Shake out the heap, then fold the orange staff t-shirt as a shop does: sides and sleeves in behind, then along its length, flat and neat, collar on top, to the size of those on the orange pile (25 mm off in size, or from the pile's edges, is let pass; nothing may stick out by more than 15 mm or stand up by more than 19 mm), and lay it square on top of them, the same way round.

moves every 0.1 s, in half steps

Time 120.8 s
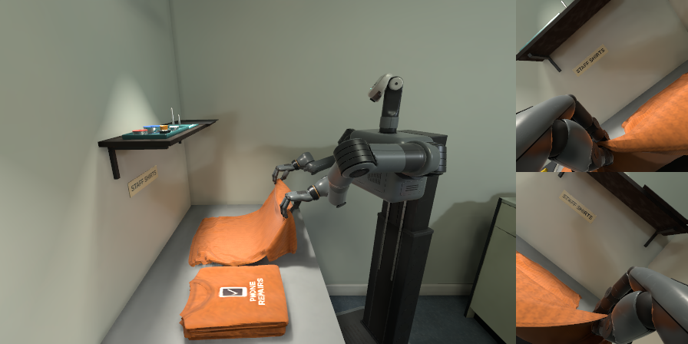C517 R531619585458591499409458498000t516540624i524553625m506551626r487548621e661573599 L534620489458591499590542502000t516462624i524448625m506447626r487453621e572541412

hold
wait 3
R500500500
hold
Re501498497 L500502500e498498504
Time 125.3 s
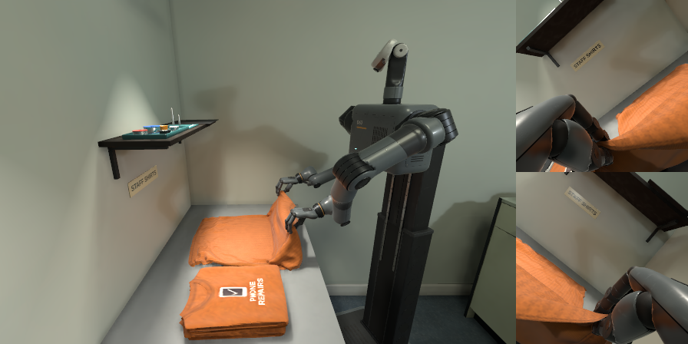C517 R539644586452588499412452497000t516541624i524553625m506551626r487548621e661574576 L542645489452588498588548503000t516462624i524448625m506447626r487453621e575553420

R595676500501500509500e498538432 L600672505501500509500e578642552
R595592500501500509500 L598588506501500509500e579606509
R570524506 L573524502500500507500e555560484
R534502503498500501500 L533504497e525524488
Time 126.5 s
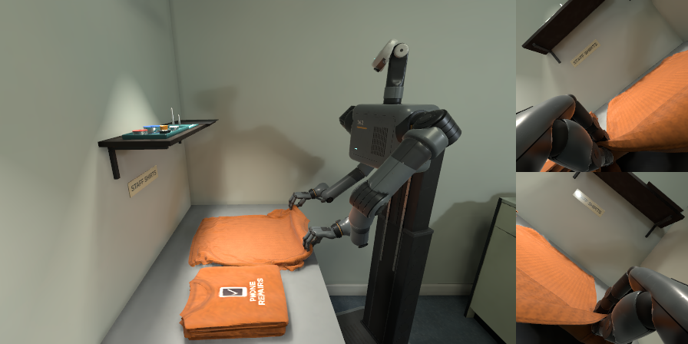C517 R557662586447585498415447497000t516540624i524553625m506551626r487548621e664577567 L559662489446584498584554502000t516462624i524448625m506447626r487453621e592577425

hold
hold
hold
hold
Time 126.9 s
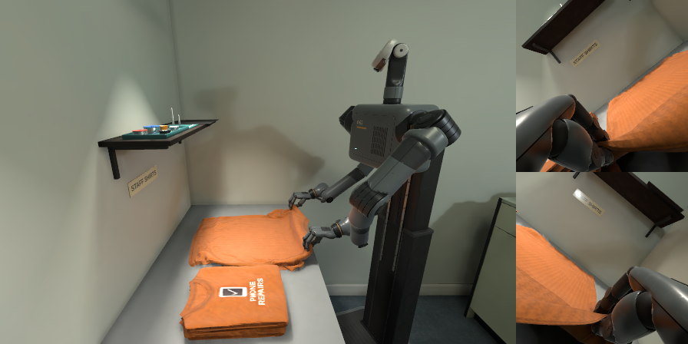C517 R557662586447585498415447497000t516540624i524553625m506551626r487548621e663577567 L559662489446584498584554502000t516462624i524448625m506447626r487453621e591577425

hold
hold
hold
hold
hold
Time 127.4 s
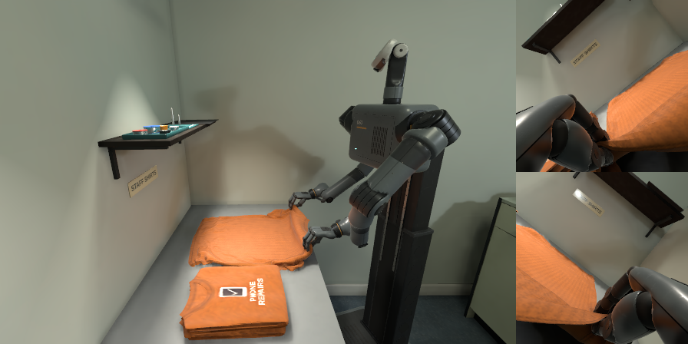C517 R556662586447585498415447497000t516540624i524553625m506551626r487548621e663577567 L559662489447584498584554502000t516462624i524448625m506447626r487453621e591577425

R504504500502502499500 L504504500501500497500
R509512499 L509510499e515512494
R515518498501500497500 L514516501501500497500e526520489
R518522499500500496500 L516520500500500496500e531524489
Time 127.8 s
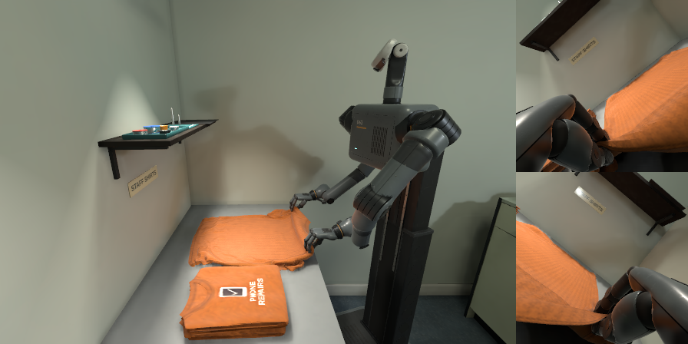C517 R559665586448586499414448497000t516541624i524553625m506551626r487548621e663577566 L561665489449586498586552503000t516462624i524448625m506447626r487453621e594579424

R519524501500500496500 L519524501501500495500e531524489
R516524500500500496500 L516524500501500495500e532522491
R513522499500500496500 L514522501500502496500e528518493
R512520500500500496500 L512520500500502496500e523514496
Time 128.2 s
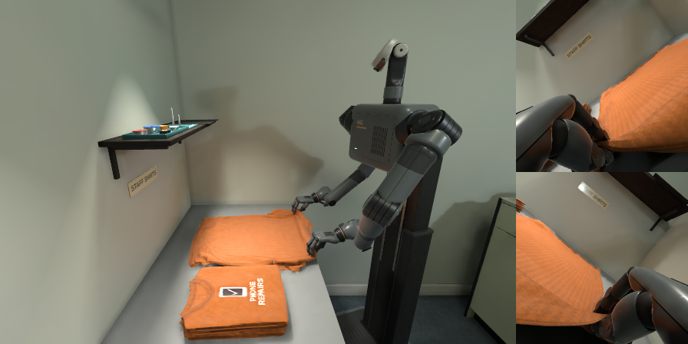C517 R562670586451587499413451498000t516541624i524553625m506551627r487548621e663578566 L565670490452588499588548502000t516462624i524448625m506447626r487453621e601584422

R509516499500500496500 L509516499e519512496
R507512500 L506510499501500497500e514510496
R503508501501500497500 L504506500
R500502500
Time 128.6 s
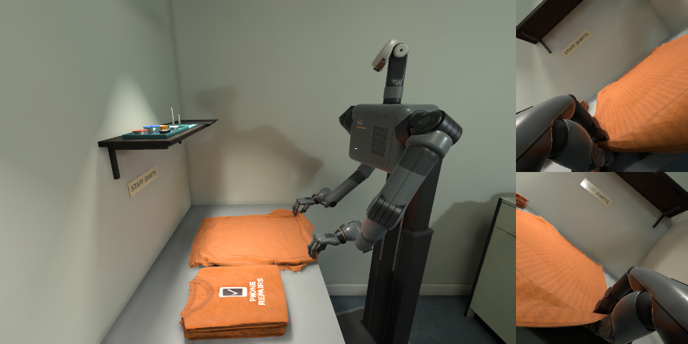C517 R563672586453588499412453497000t516541624i524553625m506551627r487548621e662579566 L566672490453588499588547502000t516462624i524448625m506447626r487453621e604586421

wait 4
L500500500
hold
hold
hold
Rt504524490i499487494m500491495r500502500 Lt504473488i499515493m500507495r500497500
Rt502507496i500501499m500503497r499507500 Lt502490495i500502498m500497498r499490500
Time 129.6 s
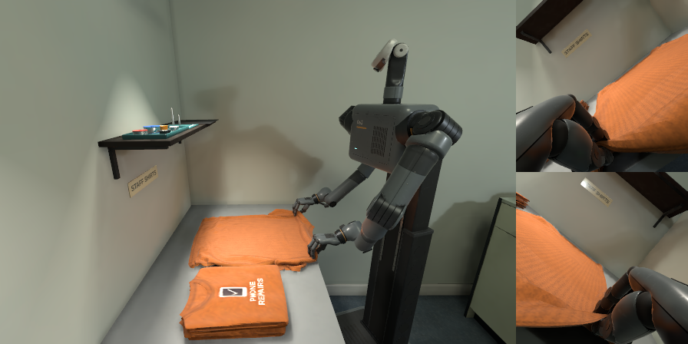C517 R563672586453588499412453497000t516541624i524554625m506552627r487548621e662579566 L566672490453588499588547502000t516462624i524448625m506446626r487451621e604586421

Rt501489499i501510499m500512499r498517500 Lt501508499i501488500m500488499r498479502
Rt501483500i501513500m500514499r498521502 Lt501514500i501485500r499485500
Rt500481501i501515499m500513499r499514500 Lt501517501i502484500m500487500r499492499
Rt500490501i501509500m500509499r499507499 Lt500510500m500493500r500495498
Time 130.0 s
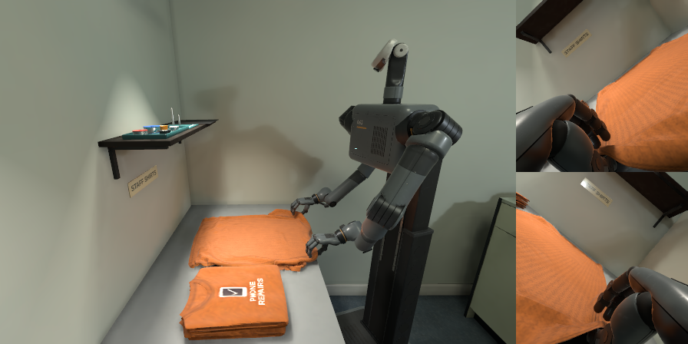C517 R563672586453588499412453497026t517525623i525568624m506567624r486568622e662579566 L566672490453588499588547502026t517475624i525432625m506433625r486435621e604586421

Ri500503500m500504500r500502499 Lt500503500i500497499
hold
Rt500501500 Li500501500
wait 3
R509498499 L507500500
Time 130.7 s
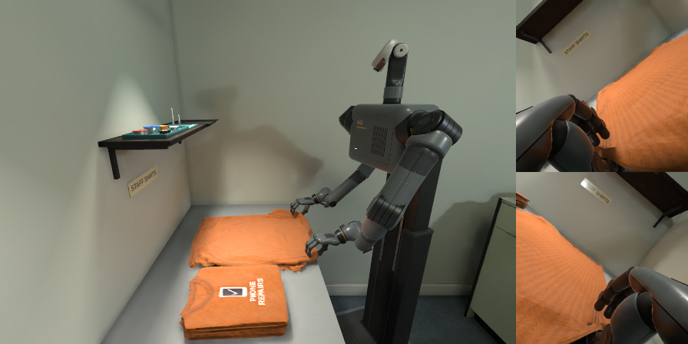C517 R563672586453588499412453497028t517524624i526569625m506569625r485569621e662579566 L566672490453588499588547502028t517476624i526431625m506431625r485431621e604586421

R516498500 L514498501e518510494
R523496500 L523496500e528514488
R528492500 L528492500e531514486
R528486500 L526488501e526510485
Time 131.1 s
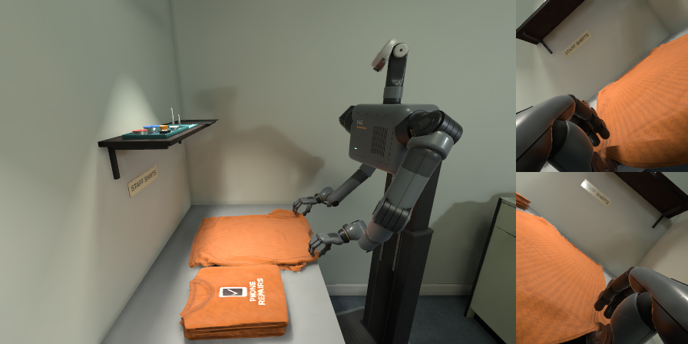C517 R568671586453588499412453497028t517524624i526569625m506569625r485569621e665576565 L570671490453588499588547502028t517476624i526431625m506431625r485431621e609588419

R523484500499500498500 L523484500501498497500e519506485
R521482500499500494500 L522480501501498495500e509500483
R519478501500500493500 L521478500500500493500
R514474501500500493500 L514474501500500493500
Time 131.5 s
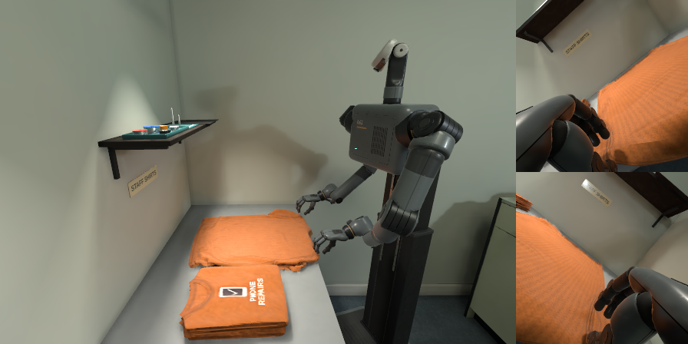C517 R573667586456590499410456498028t517524624i526569625m506569625r485569621e670571565 L576667490457590499590543503028t517476624i526431625m506431625r485431621e612589415

R510472501500500493500 L509472499500500493500
R504472500500500493500 L503472501500500493500
R500472500500500493500 L500474500499500491500
R498472501499500491500 L498472501500500493500
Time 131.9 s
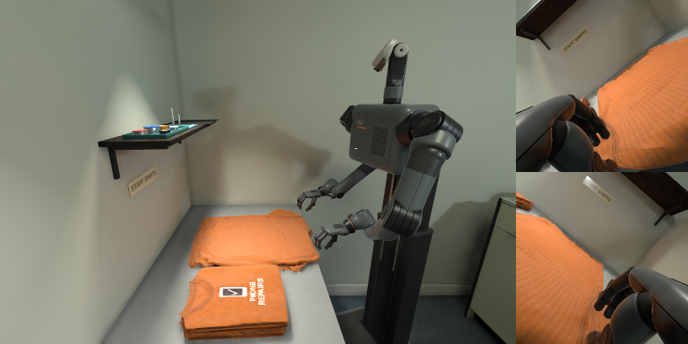C517 R574661586461592499408461498028t517524624i526569625m506569625r485569621e674566567 L577661490462593499593538503028t517476624i526431625m506431625r485431621e611587411

R498472501499500491500 L497472499500500493500
R499472498500500493500 L497472499500500493500
R497470499500500493500 L498470501500500493500e487488489
R497468499500500493500 L497470499500500493500
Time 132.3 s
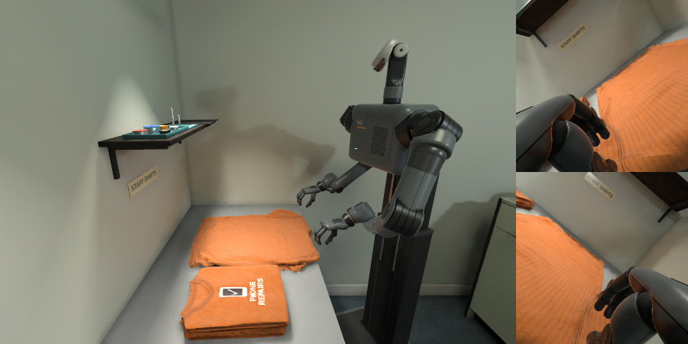C517 R574655586468595499405468498028t517524624i526569625m506569625r485569621e676561570 L577655490467595500594533503028t517476624i526431625m506431625r485431621e609584408

R494468501500500493500e507484505 L496470500498500492500
R490466503e507496492 L496472500499500494500
R496472500500500496500e506504483 L496474500501500495500
R501484497500500496500e505506481 L496478500500500496500
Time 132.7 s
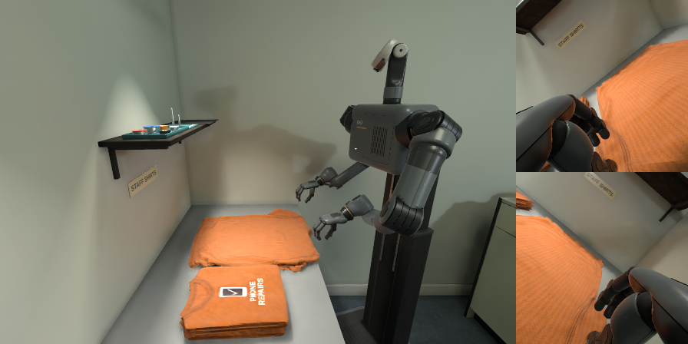C517 R573648586472596500404472498028t517524624i526569625m506569625r485569621e678559569 L576649490472596499596528503028t517476624i526431625m506431625r485431621e607582405

R502490496500498496500e502504487 L497484499500500496500
Re500502493 L499492498
R500498500
hold
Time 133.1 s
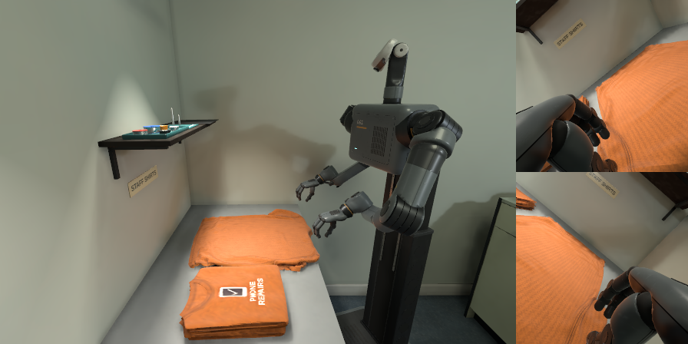C517 R573647586474596500404474497028t517524624i526569625m506569625r485569621e678559567 L575647490474597499597526503028t517476624i526431625m506431625r485431621e606581405

hold
R491498484501494497500t500502500i500498500m500498500r500498500 L498494485500502500500
R482498464502488496500t500503500 L494490466499504498500
R472496447502480496500t500508498i500496499m500497499 L490486450499506498500
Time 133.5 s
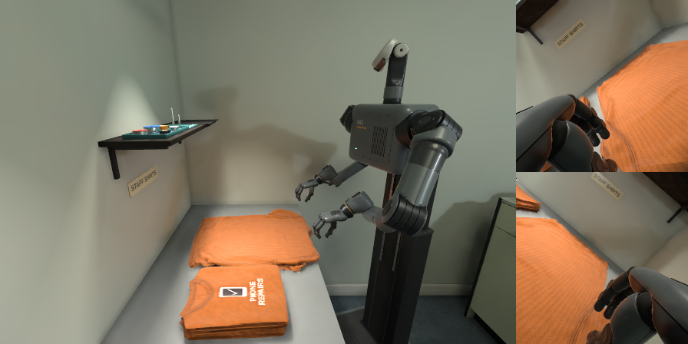C517 R571646583475597499403475493026t517526624i525568625m506568625r486568621e677558571 L575646486475597499597525502028t517476624i526431625m506431625r485431621e606579401

R465496435504474495500t500501500i500499500m500499500 L488482440501506497500e497454439
R464496430506472494500t500499500 L488480435501506497500e499446438
R465496428503472494500 L488480435500506496500e504444440
R468496428503472494500 L490482439500506496500e509444444
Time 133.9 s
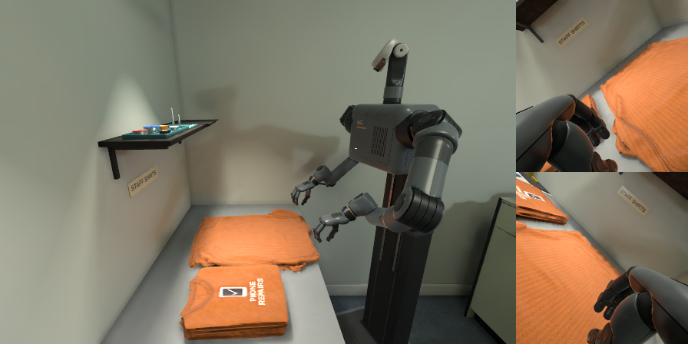C517 R564646568480598498406480473023t517527623i525567625m506567625r486568621e666555590 L573641473477597501597523497028t517476624i526431625m506431625r485431621e607568388

R467496427504470495500 L490484439499506498500e511442447
R470498427504470495500 L490484439499506498500
R473498425505472493500e360472577 L490484439500506496500
R476498426505472493500e350472561 L489486442500506496500
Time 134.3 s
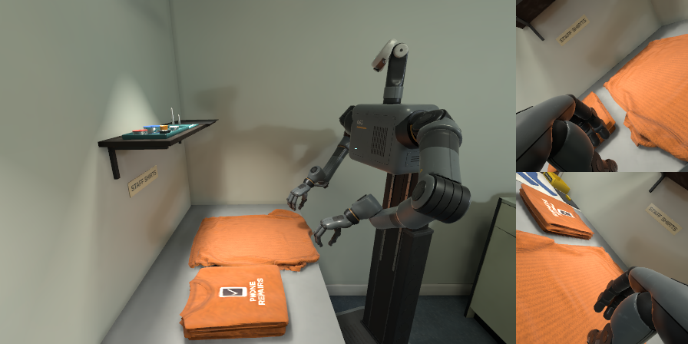C517 R557646552484599498413485452024t517527623i525567625m506567625r486568621e641549608 L571638460479598501598521492028t517476624i526431625m506431625r485431621e610555377

R474498427505472493500e360480537 L490486443501506497500
R476498426505472493500e369488518 L491486445501506497500
R480496426503472494500e380492505 L491488445501506497500
R483496427504470495500 L493490444500506496500
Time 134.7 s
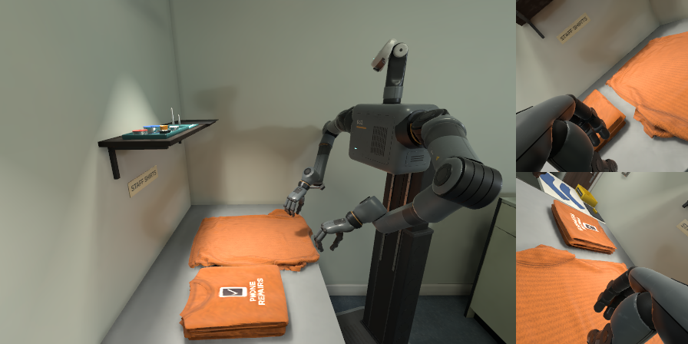C517 R552645536489599499425491435024t517527623i525567625m506567625r486568621e612547613 L569635447481598502597519488028t517476624i526431625m506431625r485431621e616543370

R483498427504470495500 L494490446500506496500
R484498424502470496500 L493490448499508498500
R485500418501470497500 L492490447499508498500e530454485
R485500414500472496500 L492490447500506496500e531454486
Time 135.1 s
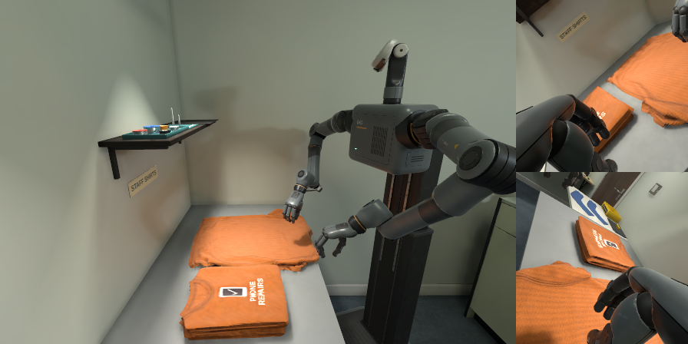C517 R548646519492600499441495419024t517527623i525567625m506567625r486568621e593550609 L567633436484599503597516482028t517476624i526431625m506431625r485431621e623533365

R485502414501472497500 L495492447500506496500e532462491
R484504412501470497500 L495492447499506498500
R486506411501470497500 L495492447499506498500
R487506413501472497500 L494492450500506496500
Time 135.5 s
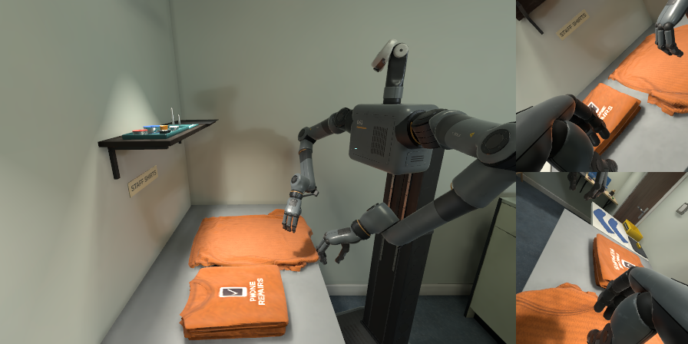C517 R545647500495600499460497408024t517527623i525567625m506567625r486568621e575555598 L566631424486599503596514477028t517476624i526431625m506431625r485431621e631525363

R489508416502472496500 L495492452500506496500
R490510418502470496500 L495494455501506497500
R490512423501470497500 L494496457501506497500
R493514428501472497500 L493496460498506497500
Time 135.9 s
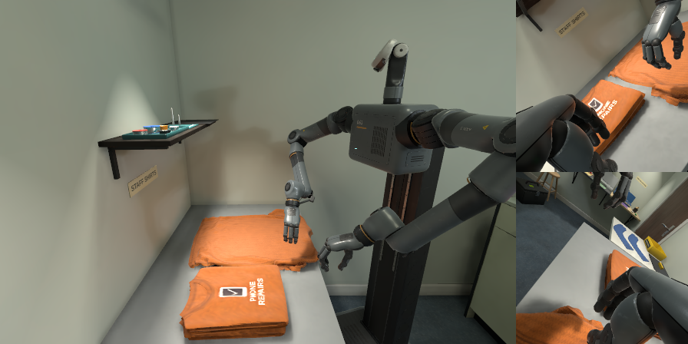C517 R542650482498600499481499402024t517527623i525567625m506567625r486568621e558555582 L565630414489599503596511473028t517476624i526431625m506431625r485431621e637521363

R496516433501472497500 L493496465498506497500
R498520441501474497500 L493496472501506497500
R500526449501478497500 L495498475501506497500
R501540458501488497500 L495498480499506498500
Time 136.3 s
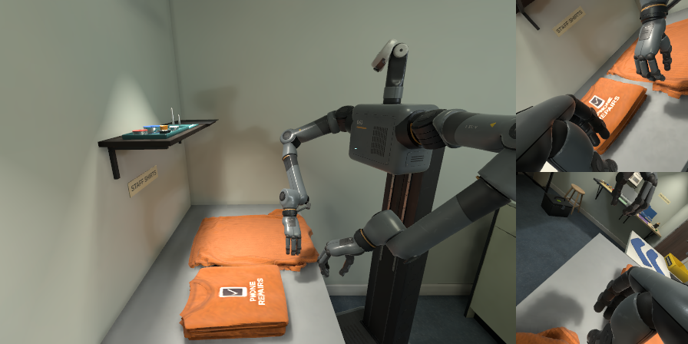C517 R542655469500600500501500400024t517527623i525567625m506567625r486568621e547552563 L564629407491600503594509468028t517476624i526431625m506431625r485431621e641520363

R500554468500496500500 L494500485500506500500
R501552478 L495500491500504500500
R502540487 L499500494500502500500
R501522495
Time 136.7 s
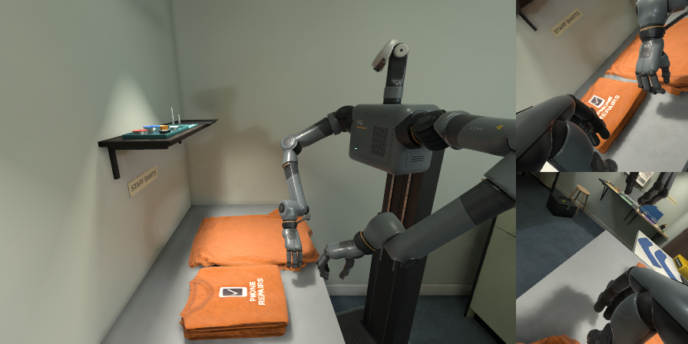C517 R542665464500600500503500400024t517527623i525567625m506567625r486568621e548559555 L563629405492600503593509465028t517476624i526431625m506431625r485431621e644523363

hold
hold
hold
R500504500
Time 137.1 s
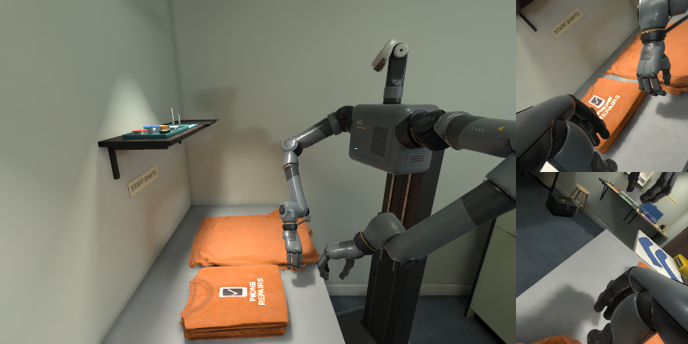C517 R542666463500600500502500400024t517527623i525567625m506567625r486568621e549560555 L563629405492600503593509465028t517476624i526431625m506431625r485431621e645524363

R500510500
R501514502
R502516503
R502518503
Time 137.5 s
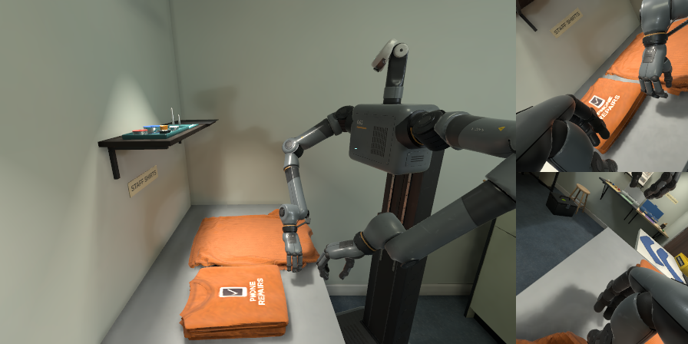C517 R542670464500600500502500400024t517527623i525567625m506567625r486568621e550562554 L563629405492600503593509465028t517476624i526431625m506431625r485431621e645524363

R501518502
R500516504
R500514507
R501514509
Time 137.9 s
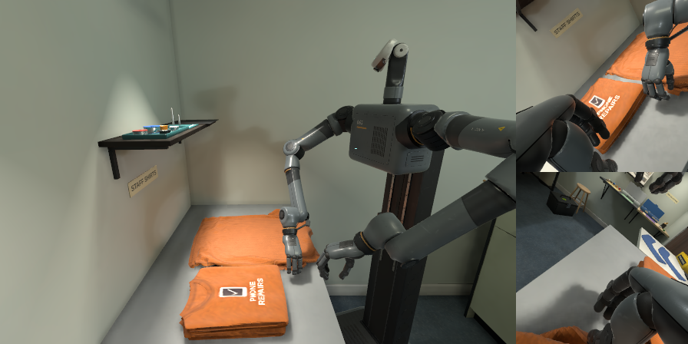C517 R542673465500600500503500400024t517527623i525567625m506567625r486568621e551564553 L563629405492600503593509465028t517476624i526431625m506431625r485431621e645524363

R499512510
R499508510
R500506507
hold
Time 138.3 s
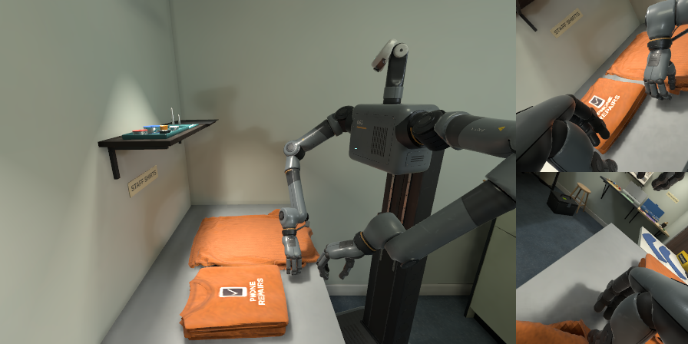C517 R542675467500600500502500400024t517527623i525567625m506567625r486568621e552565554 L563629405492600503593509465028t517476624i526431625m506431625r485431621e645524363

hold
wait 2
R500502500
R500506500
R501506502
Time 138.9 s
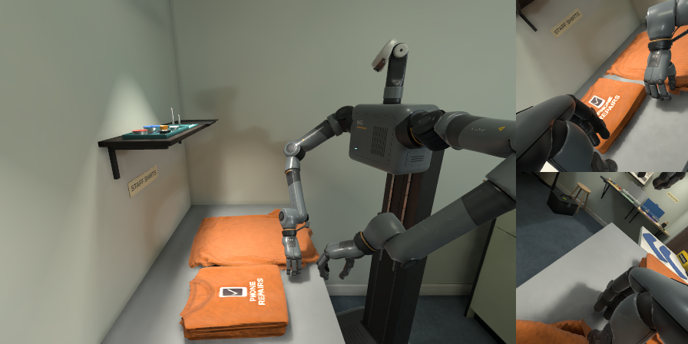C517 R542676467500600500502500400024t517527623i525567625m506567625r486568621e552566553 L563629405492600503593509465028t517476624i526431625m506431625r485431621e645524363

R500504500
R500504500
R500504500
hold
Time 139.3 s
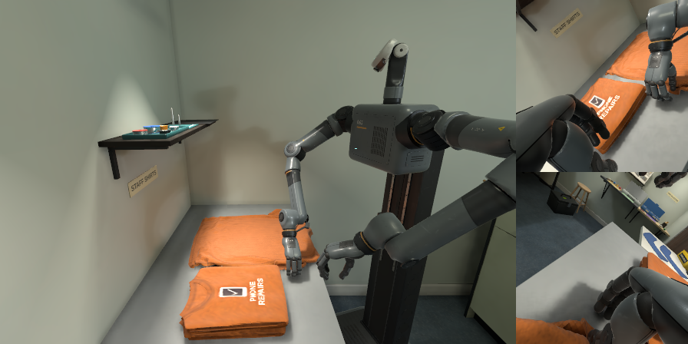C517 R542677467500600500502500400024t517527623i525567625m506567625r486568621e552566553 L563629405492600503593509465028t517476624i526431625m506431625r485431621e645524363

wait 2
Rt500504500i500495500m500494500r500495500
hold
Rt500504500i500495500m500494500r500495500
Rt500504500i499495500m500494500r500495500
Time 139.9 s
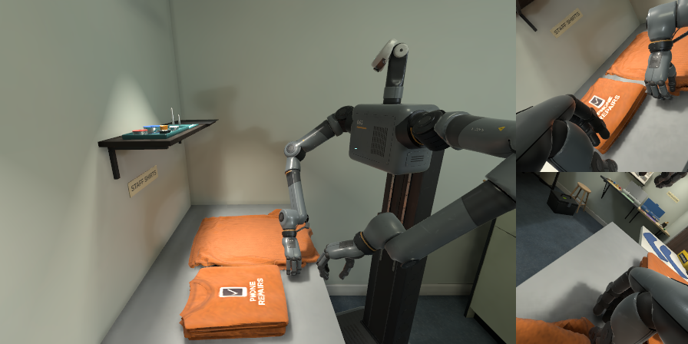C517 R542676467500600500502500400014t517531623i525562625m506561625r486562621e552566553 L563629405492600503593509465028t517476624i526431625m506431625r485431621e645524363

Ri500495500m500494500r500495500
Rt500503500i499495500m500494500r500495500
Rt500504500i499494499m500494499r500495500
Ri499494500m500494500r500495500
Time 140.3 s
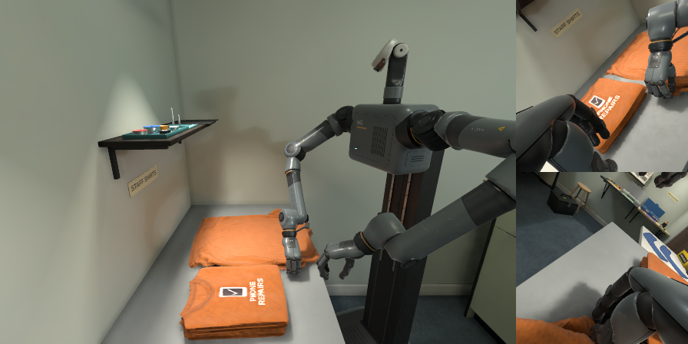C517 R542676467500600500502500400003t517535623i524555624m506553625r487556621e552566553 L563629405492600503593509465028t517476624i526431625m506431625r485431621e645524363

Rt500504500i500495500m500494500r500494500
R500502500t500504500i500495500m500495500r501494500
R500504500t500504500i500494499r501494500
R502506499t500504500
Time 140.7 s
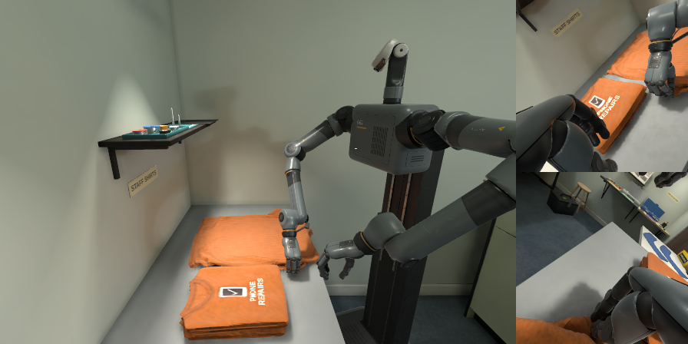C517 R542677467500600500502500400000t517538624i524550625m506548625r487549621e552566553 L563629405491600503593509465028t517476624i526431625m506431625r485431621e645524363

Rt500505500 L499500498
Rt500506500 L499500498
Rt500508499
R499506503i500498500
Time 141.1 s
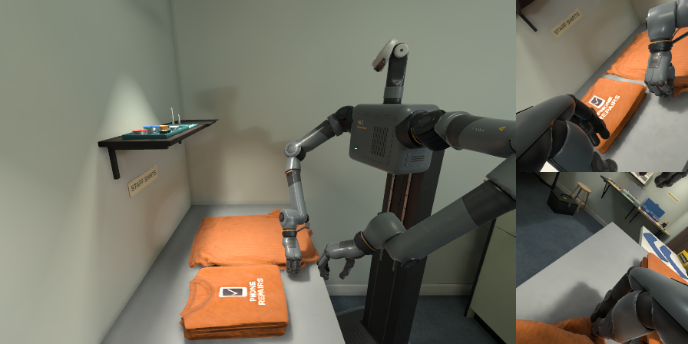C517 R542676467500600500502500400000t516539625i524550625m506548625r487548621e552566553 L563629405491600503593509465028t517476624i526431625m506431625r485431621e645524363

R499504503t502515495i499492497m500496498
Rt503524490i499486494m500493496
Rt505530486i499482492m500491495
R500504500
hold
R500504500t505527487
